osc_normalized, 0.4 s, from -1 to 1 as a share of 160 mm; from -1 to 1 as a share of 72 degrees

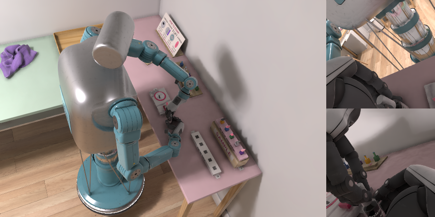R 371 -41 817, -13 92 -38, 99 14 0, 20, tips 16 28 124, 24 62 126, 6 63 125. L 370 -36 861, -7 -4 -100, 90 43 -8, 8, tips 15 -35 124, 25 -58 126, 6 -58 125. Base. Camera -157 -846 2213, 30 51 -80, 91 -40 9

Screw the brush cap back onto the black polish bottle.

[0.000, 0.000, 0.000, 0.000, 0.000, 0.000, 0.90, -0.010, 0.002, -0.004, 0.000, 0.000, 0.000, 0.000, 0.000, 0.000, -0.006, 0.004, -0.007, 0.009, 0.003, 0.448, 0.70, 0.000, 0.030, 0.008, 0.002, -0.023, 0.002, 0.000, -0.028, 0.001, 0.000, 0.000, 0.000]
